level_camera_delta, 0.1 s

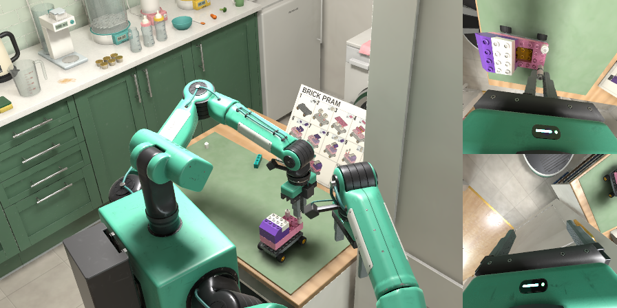R 191 962 932, 0 100 0, -28 0 96, 110. L 111 1182 1333, 1 100 -1, 71 0 71, 14. Base. Camera 1314, -5 58 81, 100 8 0

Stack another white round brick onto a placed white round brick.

R500500500 L501504499500500500486 B500500500
